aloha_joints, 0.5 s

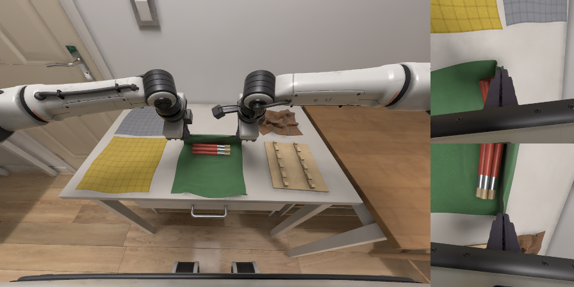R joints 100 28 -103 105 -108 75 -9, 534 -90 879, 42 -1 -91, 91 -1 42, 2. L joints 91 33 -92 106 66 -81 -16, 539 112 879, 43 -1 -90, 90 -2 43, 2. Torso joints 293. Base. Head 0 48. Camera 149 0 1260, 67 0 -74, 0 -100 0
[1.582, 0.579, -1.598, 1.846, 1.152, -1.414, -0.286, 0.02, 1.752, 0.486, -1.799, 1.824, -1.888, 1.310, -0.155, 0.02, 0.293, 0.000, 0.000, 0.000, 0.002, 0.839]

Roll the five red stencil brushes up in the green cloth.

[1.552, 0.632, -1.648, 2.058, 0.935, -1.425, -0.097, 0.00, 1.760, 0.509, -1.873, 2.033, -2.112, 1.320, 0.091, 0.00, 0.293, 0.000, 0.000, 0.000, 0.003, 0.839]
